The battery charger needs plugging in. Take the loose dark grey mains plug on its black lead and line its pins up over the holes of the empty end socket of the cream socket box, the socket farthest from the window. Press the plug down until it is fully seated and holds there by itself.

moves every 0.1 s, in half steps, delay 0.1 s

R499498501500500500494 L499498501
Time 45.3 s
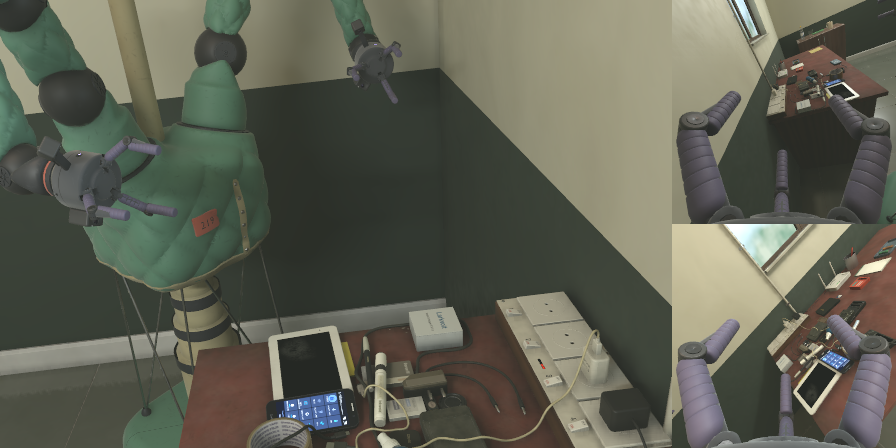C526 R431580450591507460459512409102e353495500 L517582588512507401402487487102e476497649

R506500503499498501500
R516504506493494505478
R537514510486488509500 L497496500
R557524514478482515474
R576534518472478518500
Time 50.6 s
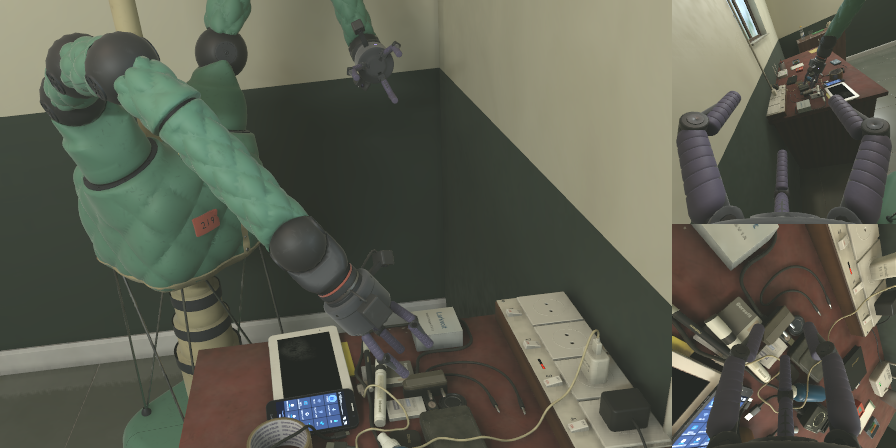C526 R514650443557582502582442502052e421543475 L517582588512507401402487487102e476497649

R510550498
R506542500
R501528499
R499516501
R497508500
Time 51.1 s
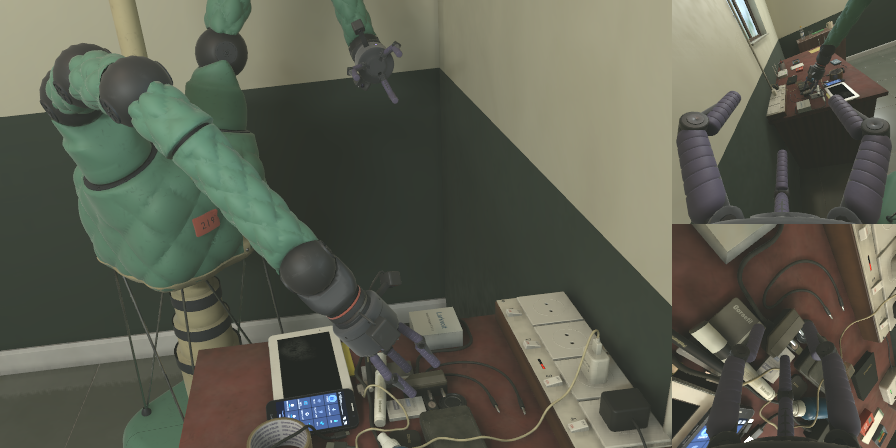C526 R515659443557582502582443502052e424551475 L517582588512507401402487487102e476497649

hold
hold
R497498500500498500460
R497496500500498500460
R497496500500500500460
hold
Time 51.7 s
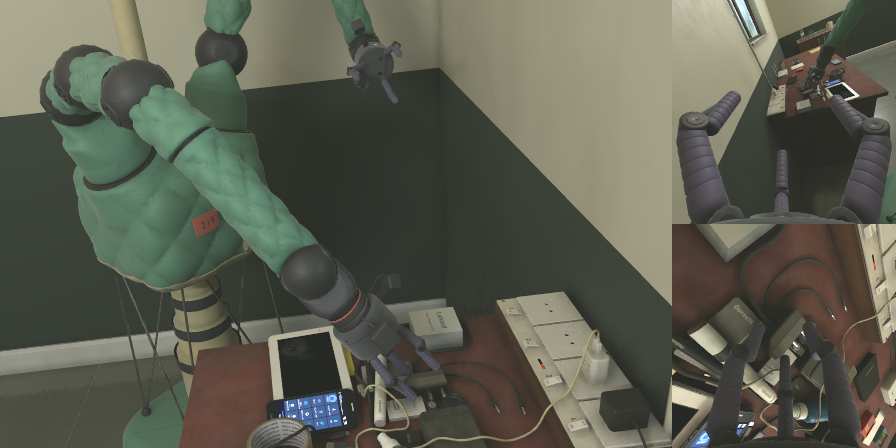C526 R515659442557582502582443502052e424551475 L517582588512507401402487487102e476497649

hold
R499498501500500500460
R497498500499500499464
hold
R497496500
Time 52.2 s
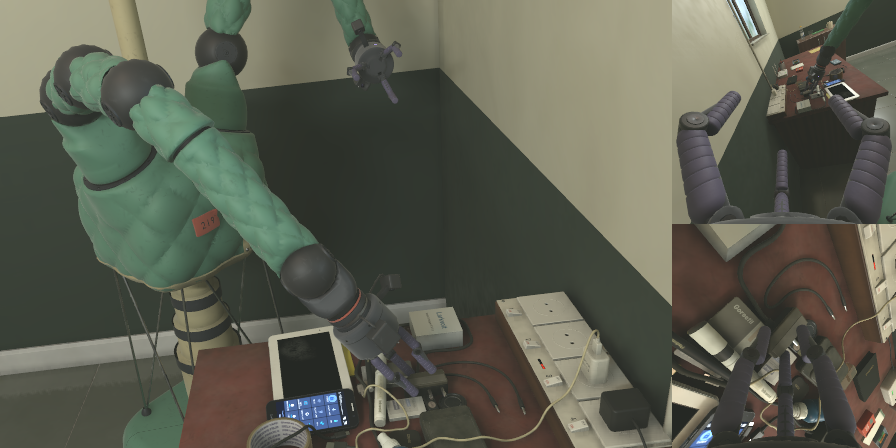C526 R515659443558582501582442502035e424551475 L517582588512507401402487487102e476497649

R497496500500500500500
hold
hold
hold
hold
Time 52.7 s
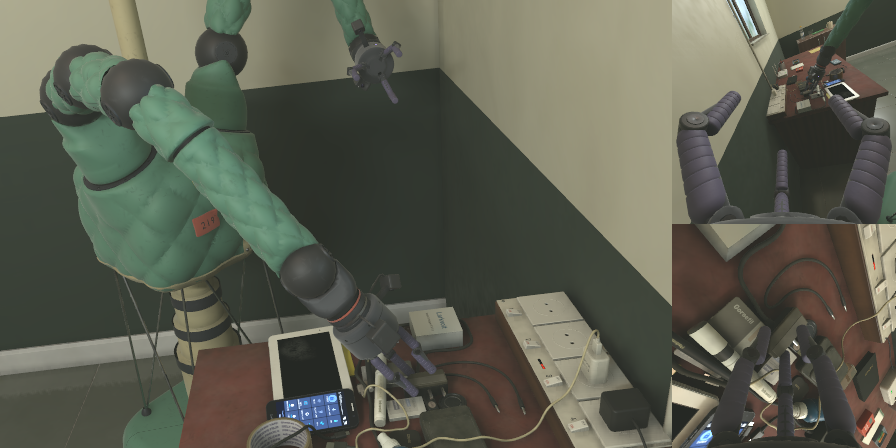C526 R515659442558582501582442502035e424551475 L517582588512507401402487487102e476497649

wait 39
R497486500 L497500489500502497500
R497474500 L499506475500506494500
R499450501508500500500 L499514448499510489500
R499430501518502501500 L501522422499514483496
R497420503533504500500 L501528404500518479500
R497420506541506500500 L500532394502520477500
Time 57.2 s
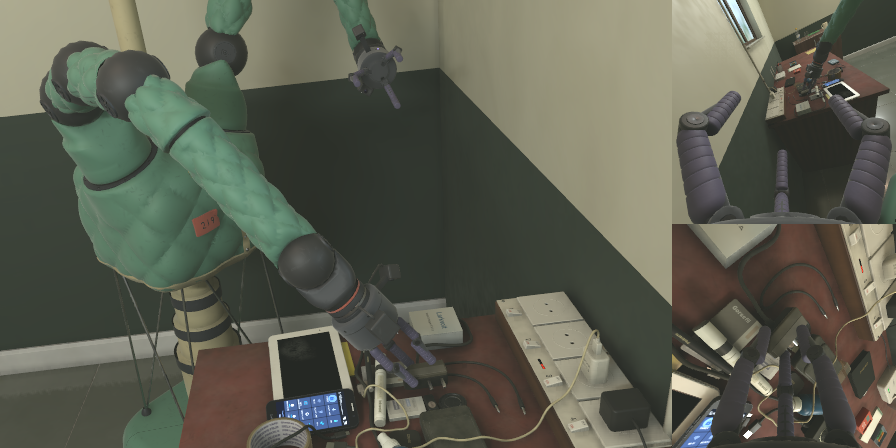C526 R515652443558582505582442498035e422546475 L518585580507506400400494493102e482501646

R496426510547506499500 L501534390500520476500
R495434514548506501500 L499536388500520476500
R493450526551506501500 L501536387500520476500
R492468536550506499500 L502536388500522476500
R491484546550506499500 L502536388500522476500
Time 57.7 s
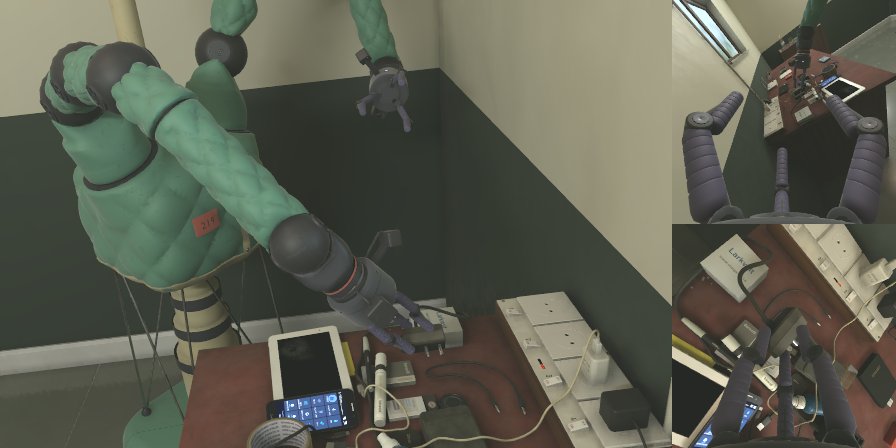C526 R515639445558577528582447477035e421546473 L518592557493506400401510507098e494509635

R491490551550506499500 L502538388500522473500
R491494551550508499500 L502538388500522473500
R491496549550508499500 L504538389500522473500
R491496546548508501500 L505538391500522473500
R492496541548506501500 L505540391500522473500
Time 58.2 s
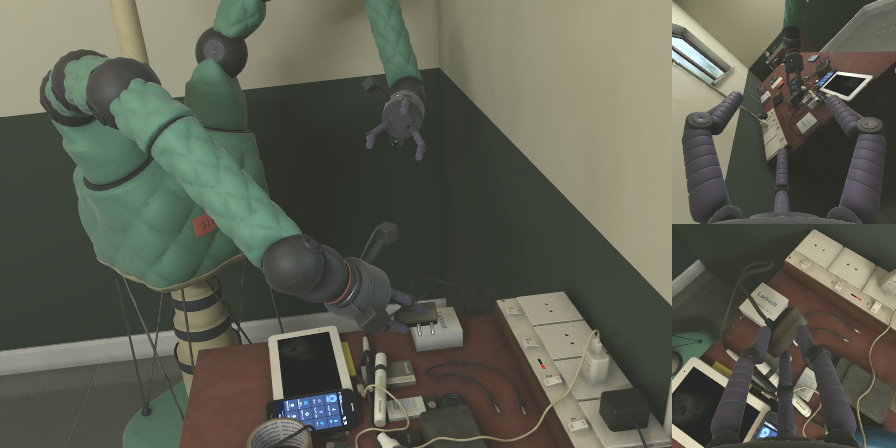C526 R514638455560563549580459456035e420552471 L520601535478509403407527523098e503519620

R492496539550506499500 L506540389500522473500
R493496534550506499500 L508540391500522473500
R493496531550506499500 L511540391500522473500
R494494527550506499500 L512540392500524473500
R494494522548508501500 L512540395500522473500
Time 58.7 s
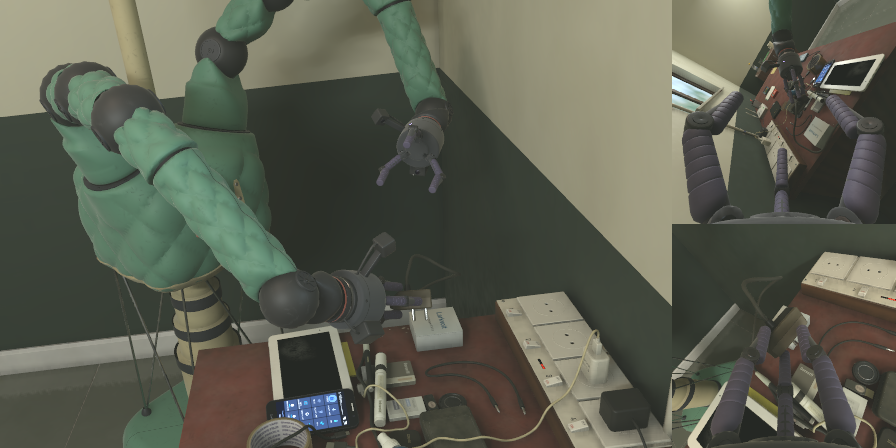C526 R513638462562544565578477441035e420562470 L521609512465514408418544538098e509530603

R494494516547508499500 L513538403500522473500
R495494514538506500500 L509530422500516479500
R496496510528504499500 L507520444501512484500
R497496506517502499500 L504510469
hold
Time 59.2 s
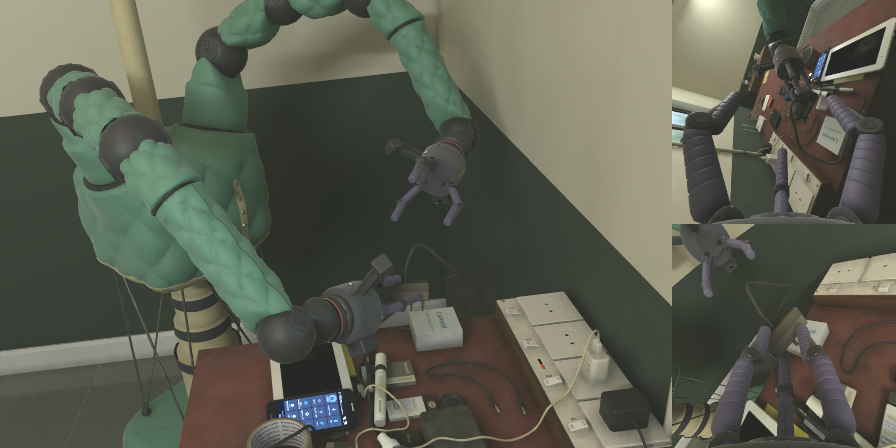C526 R512638465565525572575494434035e420571470 L524616495455520413431555548098e510539591

R497496503
hold
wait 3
R499496504 L497494503
L496494504
hold
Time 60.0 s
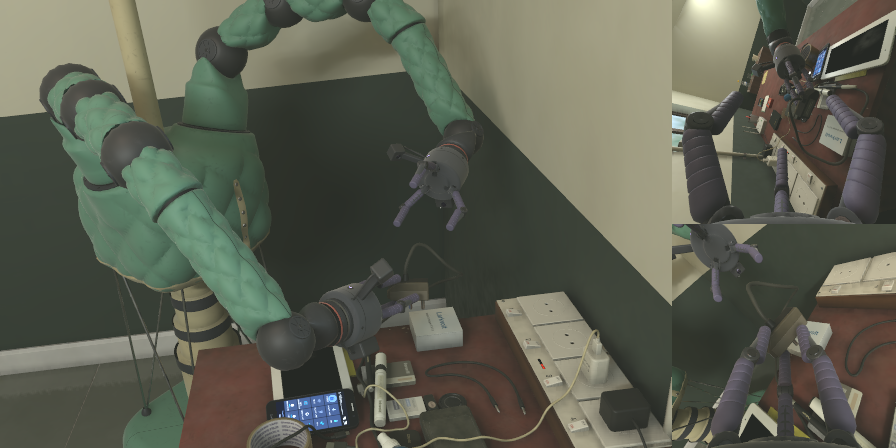C526 R512638465565524572575496434035e420572470 L524617494455520413432555548098e510539590

hold
hold
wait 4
L495500487
L491508468
L483520438
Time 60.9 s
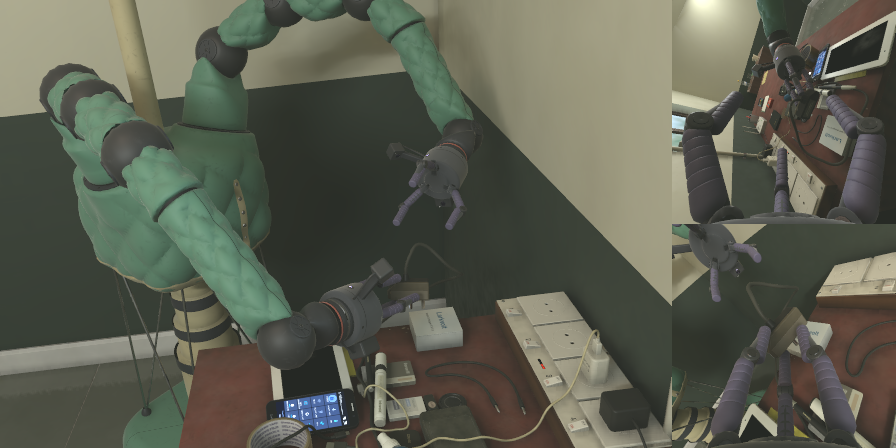C526 R512638465565524572575496434035e420572470 L524617494455520413432555548098e510540589

L476532416497502500500
L471542411
L468550419
L469552433
L471550443
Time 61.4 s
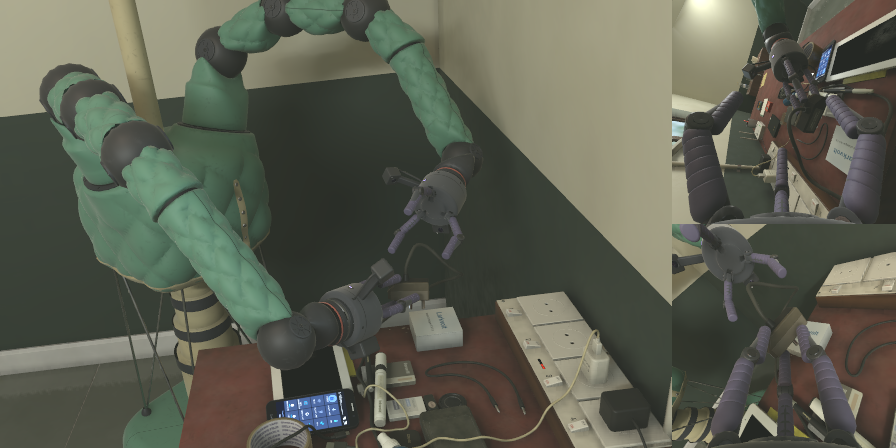C526 R512638465565524572575496434035e420571470 L519625478453519414433556549098e508551577

L475540453
L478530461
L483518474
L488510484
L491506492
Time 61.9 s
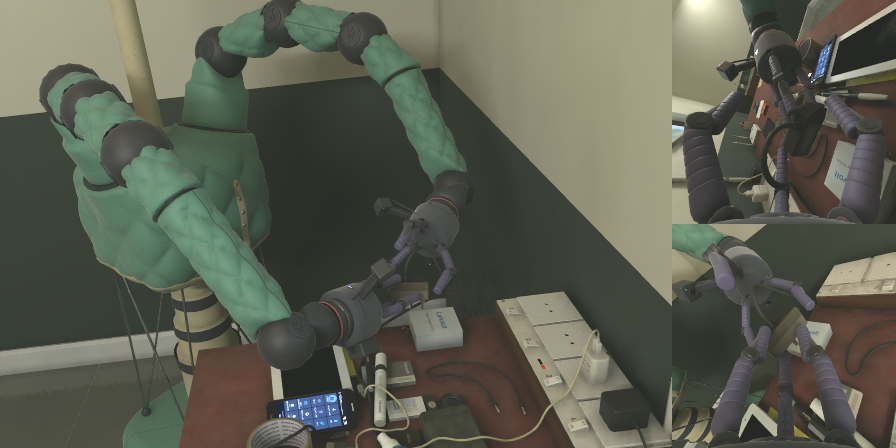C526 R512638465565524572575496434035e420571470 L515632469454519413433556548098e506558571

hold
L497498500
L499496501500500500460
L499496501500500500460
L499496501500500500460
hold
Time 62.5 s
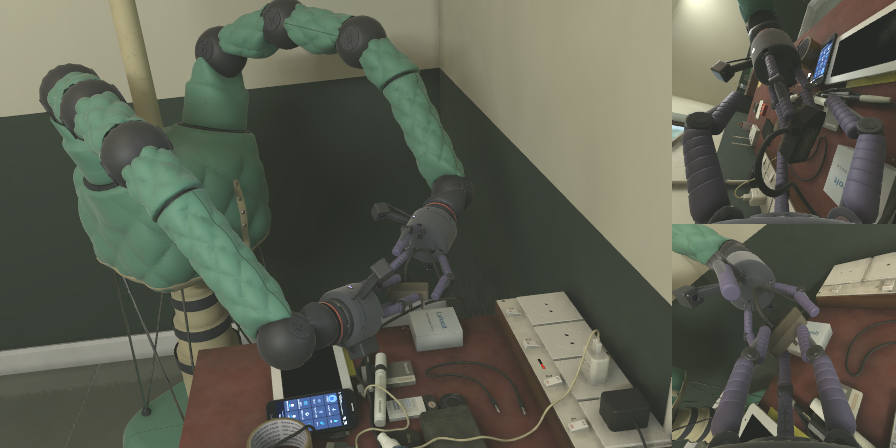C526 R512638465565524572575496434035e420571470 L514633468454519413433556548098e506558571

hold
L500496503500500500460
L499496501500500500460
L499496501500500500490
L499496501500500500490
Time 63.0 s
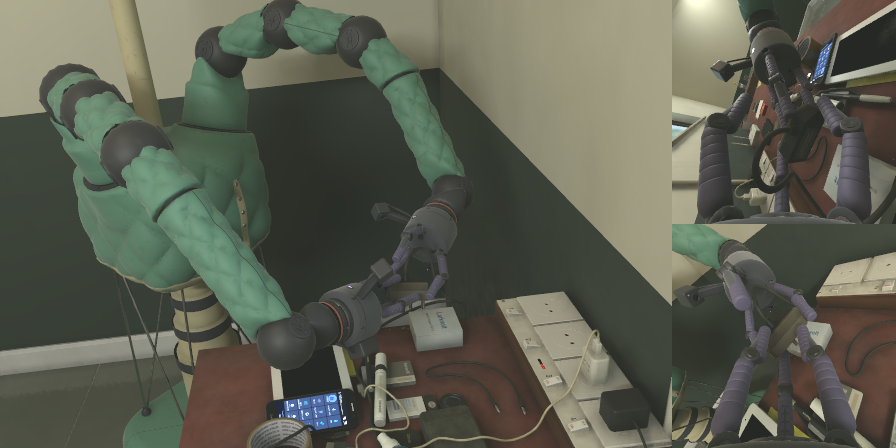C526 R512638465565523572575496434035e420572470 L514633468454520413433556548081e506558571

L497496503500500500490
hold
hold
hold
L499496501
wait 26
R499496504500500500520
hold
hold
hold
hold
hold
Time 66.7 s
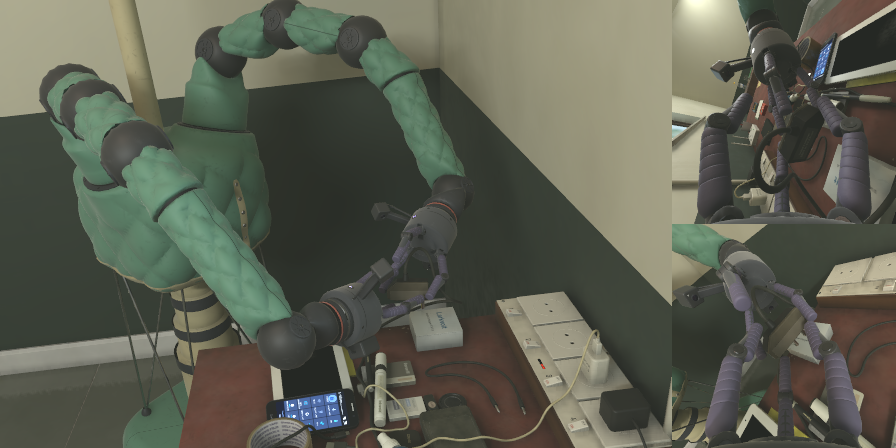C526 R512638466565523572575496434056e420571470 L514633468454520413432556548081e506558571

R494494497
R487492488
R470484473
R448476456
R424462447 L501496501500498500500
R402448451 L508496500503492500500
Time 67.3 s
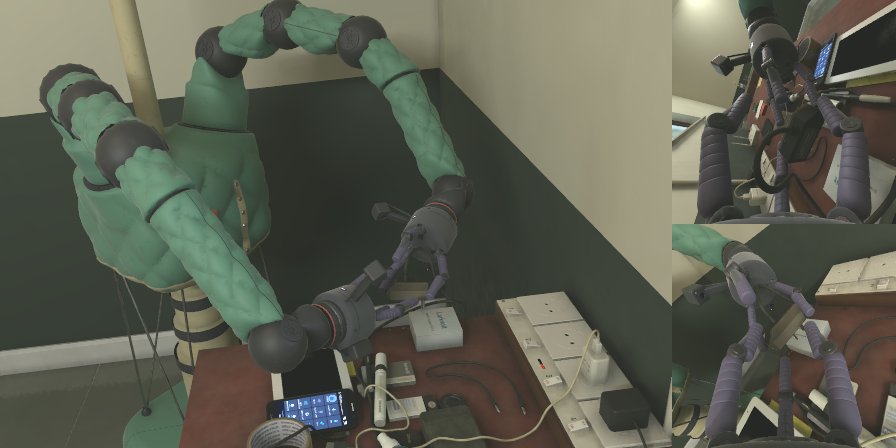C526 R507636461565523572575496434056e416569467 L514633468454520413432556548081e506558571

R389436461 L518498498507484498500
R381428473 L534498496513474498500
R389430479 L545500495518464498500
R409442487 L554502495521460498500
R436460493 L555502496524458498500
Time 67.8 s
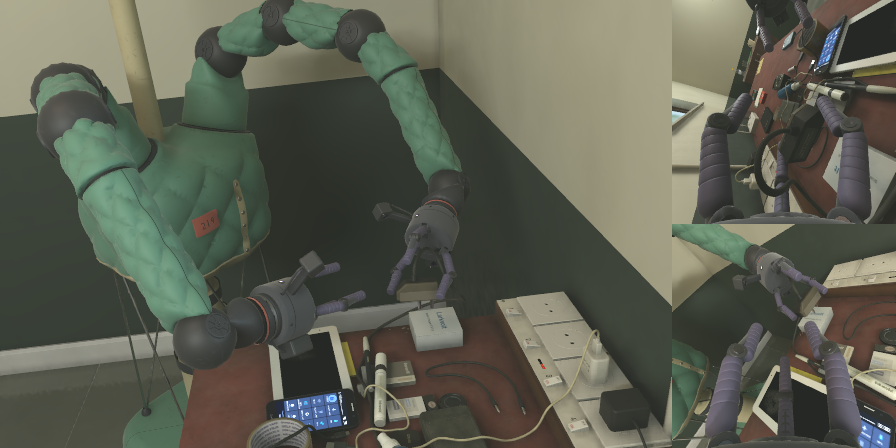C526 R486624453566523571574496433056e401552462 L520634467468526409426553542081e505553572

R464476497 L557504497525458499500
L555502502527458500500
L554502503528458502500
L551502503528458502500
L550502505530460503500
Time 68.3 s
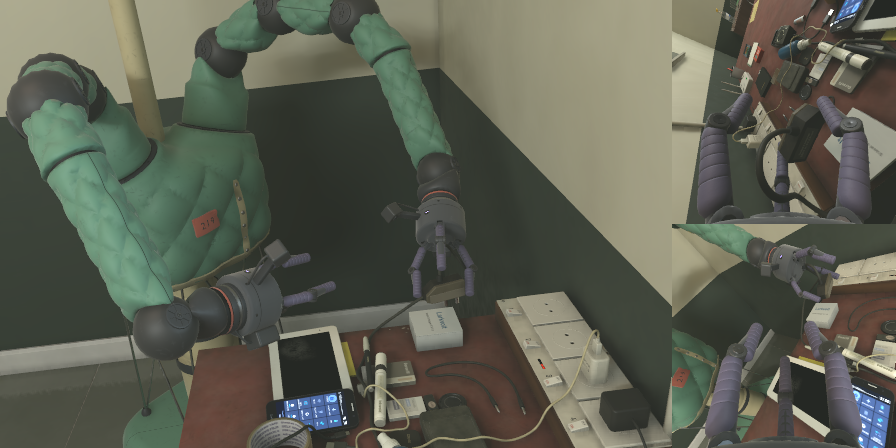C526 R480620452565523572575496433056e398549461 L531635466494543410416547528081e502544572

L551502506529460504500
L550502508529458504500
L550502511527458506500
L547502511526458507500
L550500511523456507500
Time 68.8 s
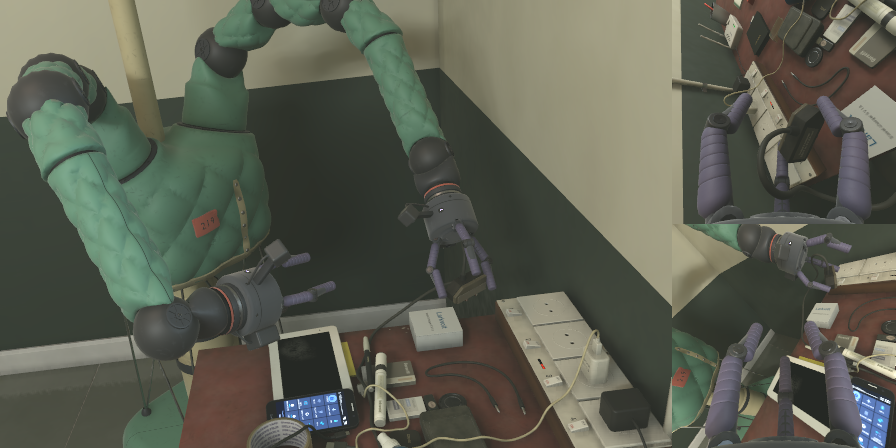C526 R480620452565523572575496434056e398549461 L542636467517560422409540511081e499539570

L550500511520454508500
L550500511516454506500
L553500510513452506500
L553500510507452504500
L554500509501452501500
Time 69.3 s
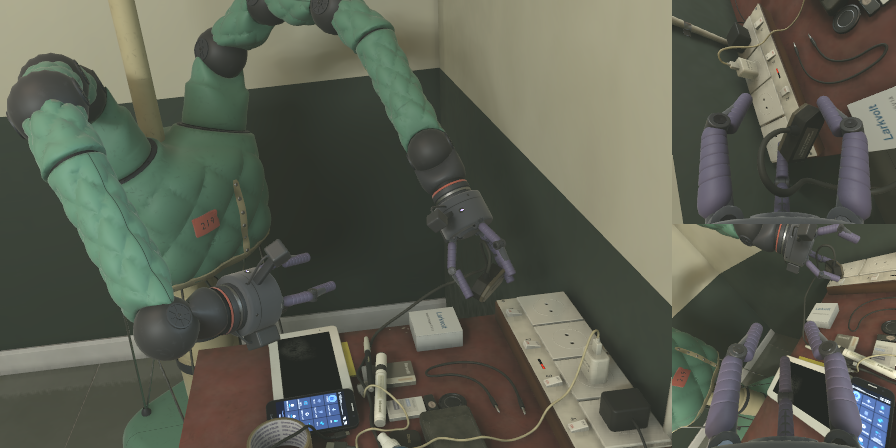C526 R480620452565523572575496434056e398549461 L553637468536570438407535486081e494543566

L556500507496452496500e451588485
L556498507492452490500
L554498509489454485500
L553496508485456481500e452604481
L553494508483458477500e461598478
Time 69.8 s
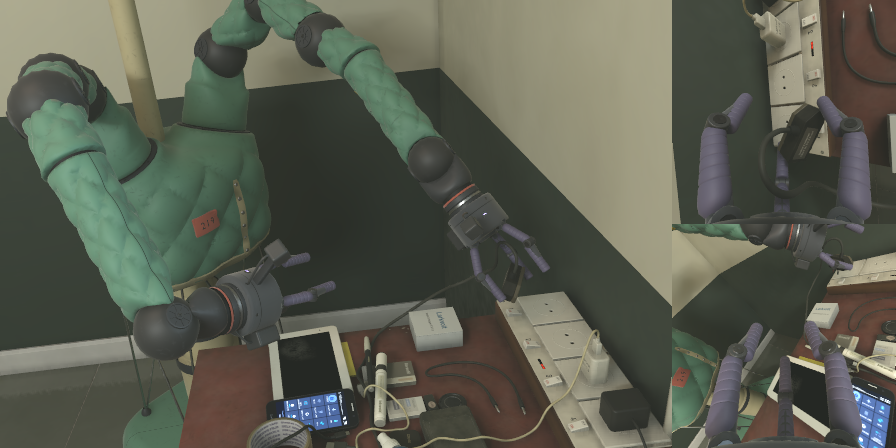C526 R480620452565523572575496434056e398549461 L564638469556567451418537456081e484560564

L551496509485460472500e472590472
L549496509484462470500e483576468
L546494509486464468500e490570464
L541492508486468468500e496562463
L533492506489474474500e497552468
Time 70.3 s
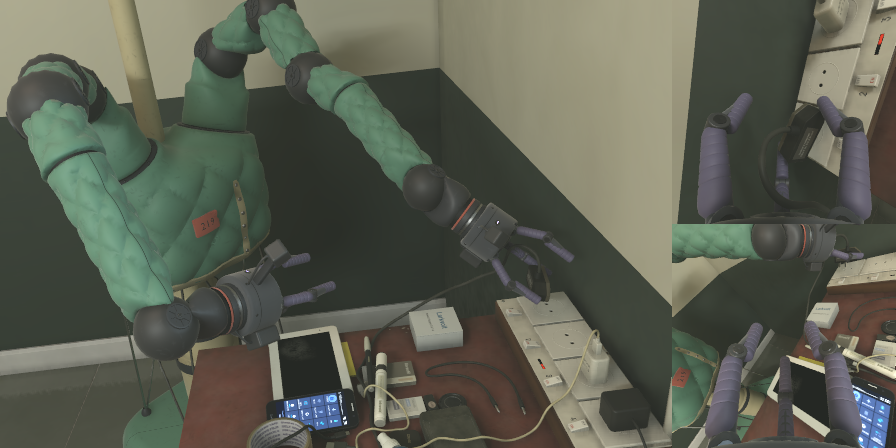C526 R480620452565523572575496434056e398549461 L575638471579550464441544432081e480574558

L520494505491482481500e499542475
L510494504
hold
hold
hold
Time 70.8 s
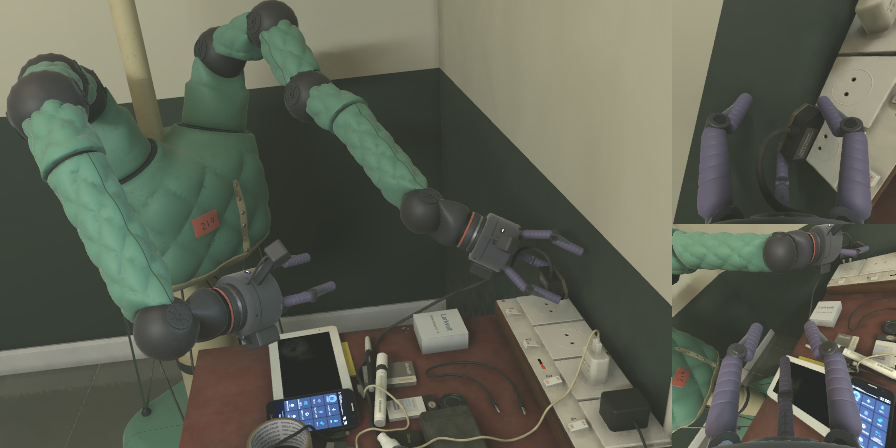C526 R480620452565523572575496434056e398549461 L578638471587540471453546424081e479579556

hold
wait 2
L499500504
L499506504e507508493
L497514506e508508494
L497520506e510510492
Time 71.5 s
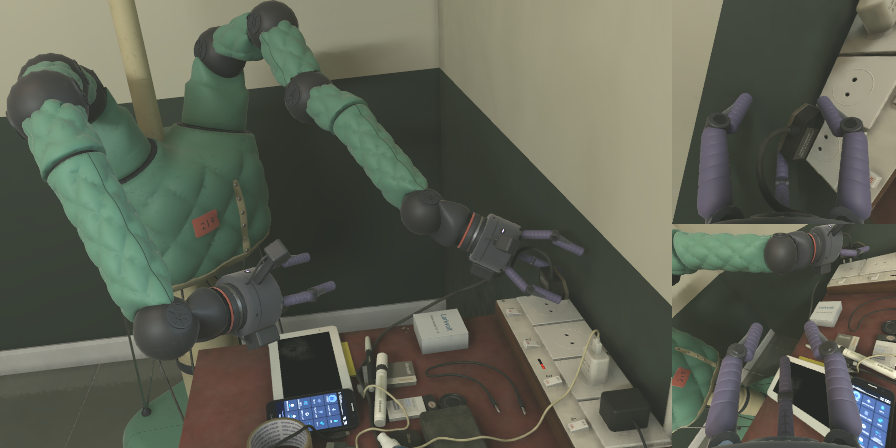C526 R480620452565523572575496434056e398549461 L578639471587540471453546424081e480579555

L496522504e510510492
L499518504499500499500e510512492
L497516503e508514491
L499514504e510510492
L499510504e510506492
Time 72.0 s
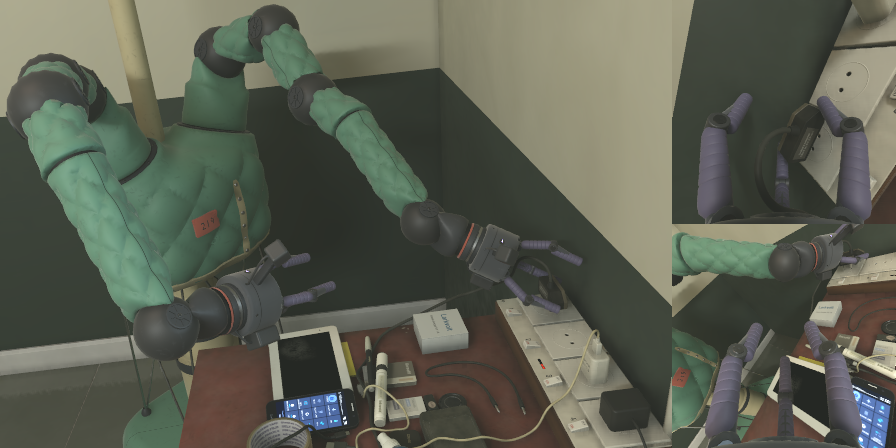C526 R480620452565523572575496434056e398549461 L578644471587539471454546424081e481580555

L499504504e510504492
Le507500495
hold
hold
hold
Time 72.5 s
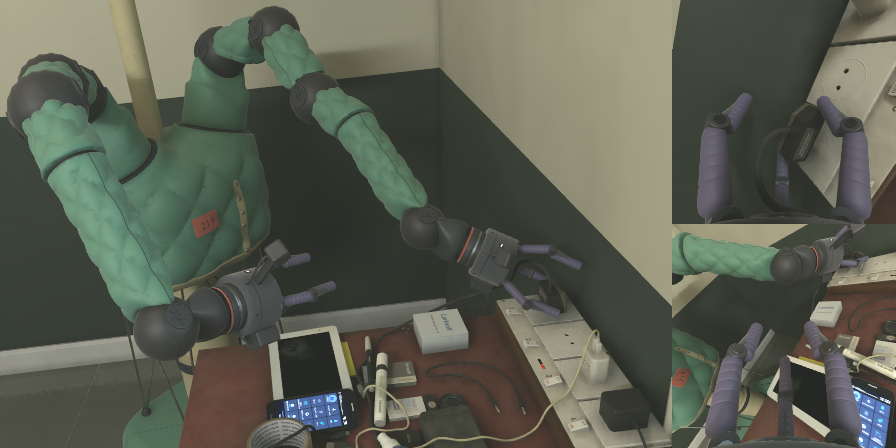C526 R480620452565523572575496434056e398549461 L578645471587539471454546424081e482579554

hold
L499500504499500501500
L497504503
L496512504e507506495
L495520506e507510495
L493526507497500500500e507514495
L493530507496500502500e506518497
L492530509e506516497
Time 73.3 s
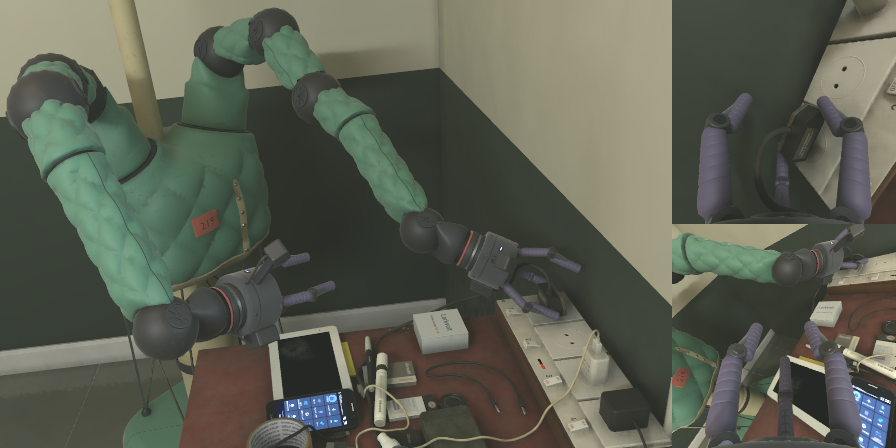C526 R480620452565523572575496434056e398549461 L578647471588538470454546424081e483580554

L491532510497500503500e504518498
L491536510497500503500e501524499
L491540510e499530499
L488542510e499526499
L488538510e499522499
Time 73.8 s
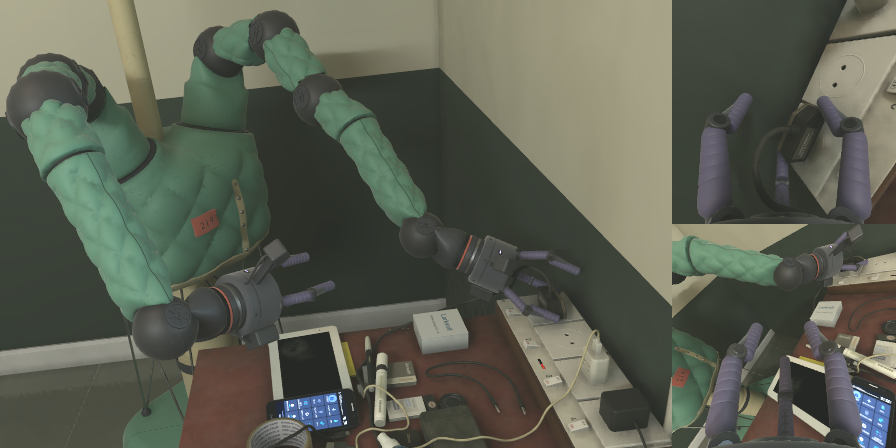C526 R479620452565523572575496434056e398549461 L578648472588536470455544422081e484581554

L488536510
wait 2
L488536510503500506500
L488536510504500504500
L489534509
L489530509
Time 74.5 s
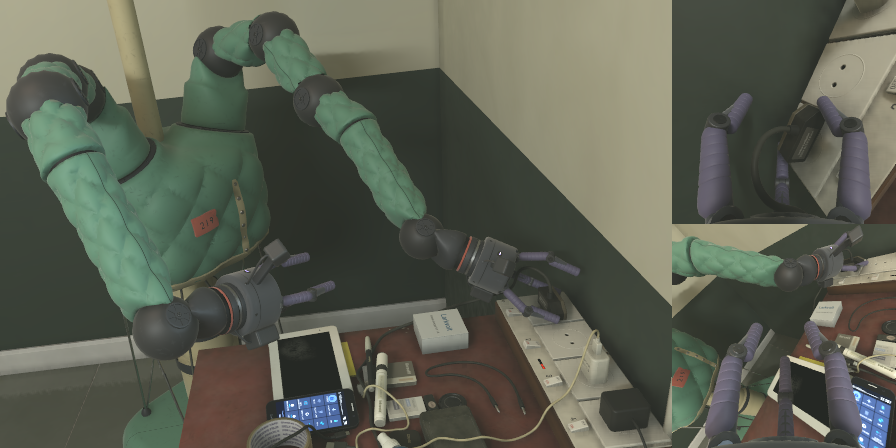C526 R479620452565523572575496434056e398549461 L578648471588536470455545423081e484581553

L490522508503500506500
L493512505
L494504503
L497496503503500506500
L499492501
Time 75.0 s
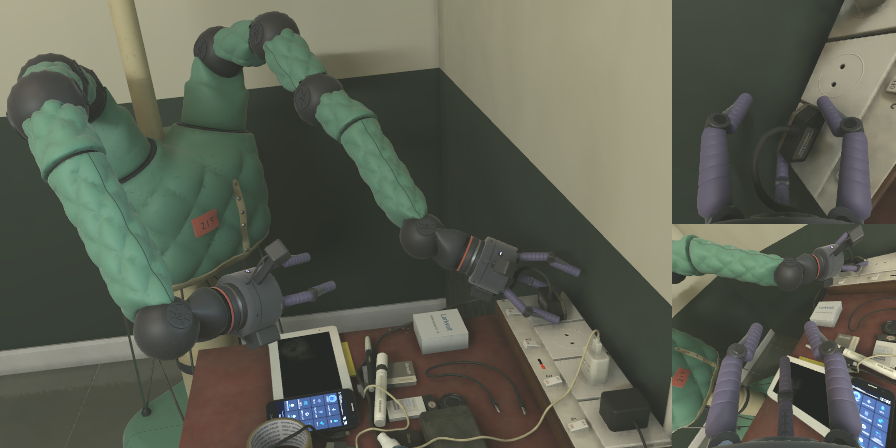C526 R480620452565523572575496434056e398549461 L578648471588538470455545423081e484580553

L499488501
hold
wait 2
L499486501500500500517
hold
hold
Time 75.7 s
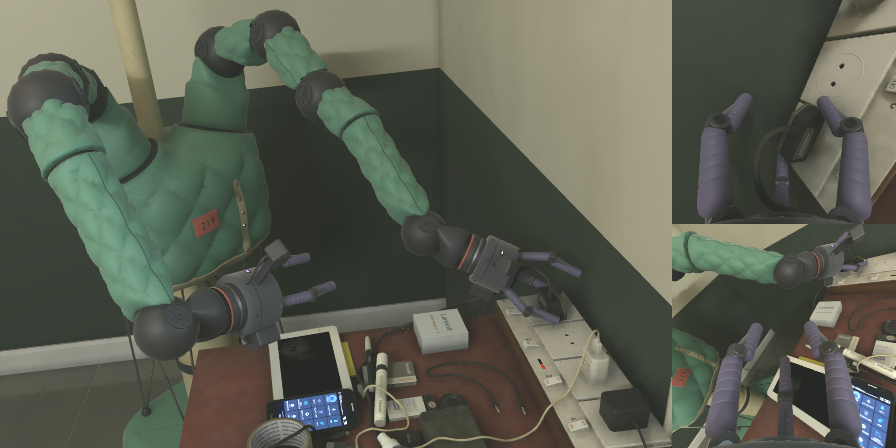C526 R480620452565523572575496434056e398549461 L578648471587539471454545424081e485578553

hold
hold
hold
L499494504
L493486507
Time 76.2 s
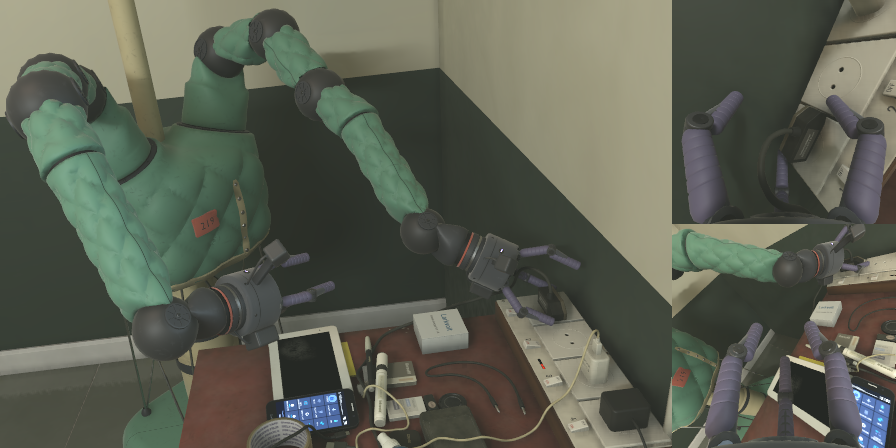C526 R479620452565523572575496434056e398549461 L578647471587539470454545424099e485578553

L483474509
L472458513
L458444516
L443430521
L429420527
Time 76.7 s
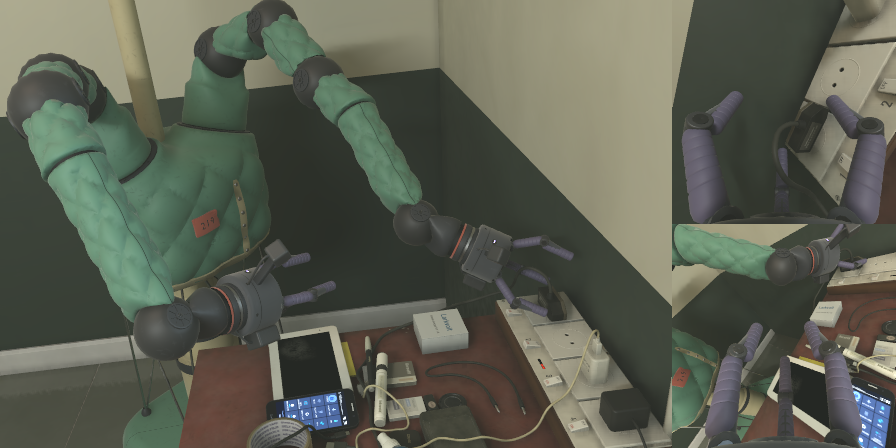C526 R480620452565523572575496434056e398549461 L573641473587539470454545424099e483567556

L416416532
L409414534
L409414534
L421424530
L437440524
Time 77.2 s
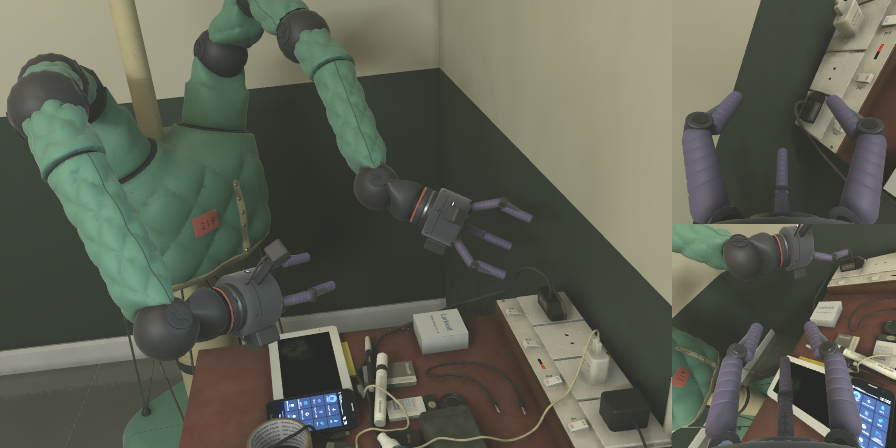C526 R480620452565523572575496434056e398549461 L556624478587539470453545424099e477546563

L460460517
hold
L492490506
hold
hold
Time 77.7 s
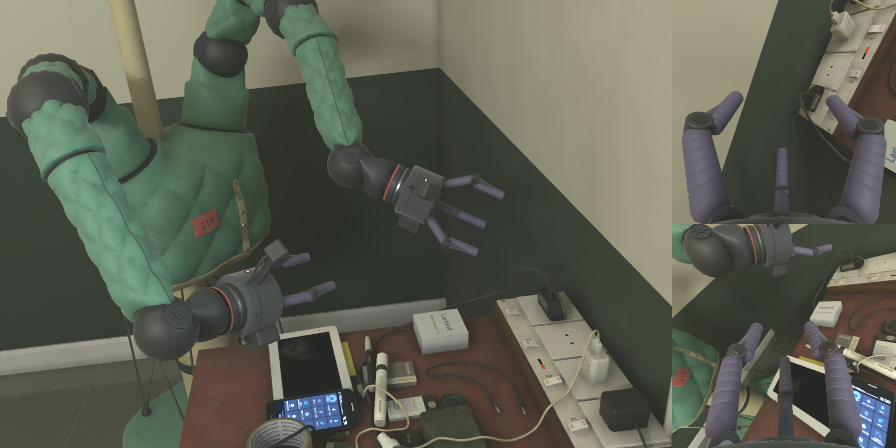C526 R480620452565523572575496434056e398549461 L550618481587539471454545424098e474540565

hold
hold
hold
hold
hold
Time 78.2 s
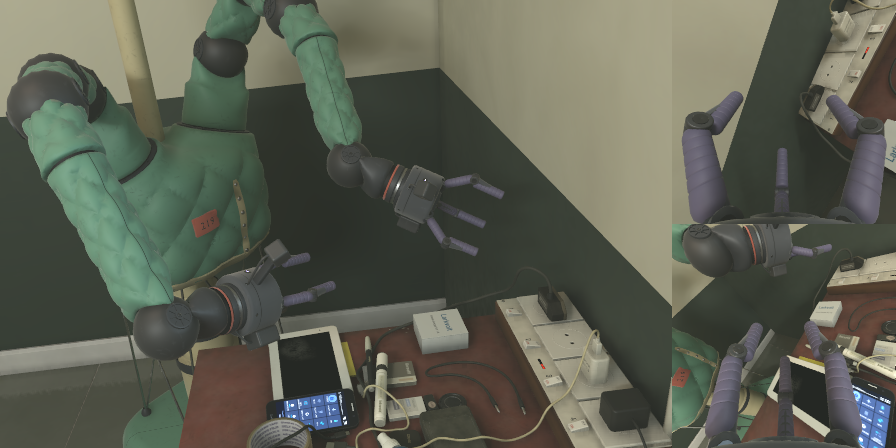C526 R480620452565523572575496434056e398549461 L550618481587539471454545424098e474540565

hold
hold
hold
hold
hold
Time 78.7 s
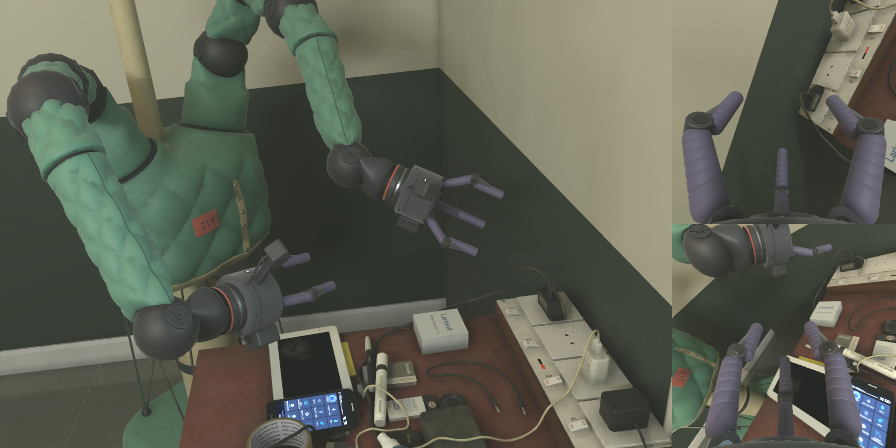C526 R480620452565523572575496434056e398549461 L550618481587539471454545424098e474540565

done
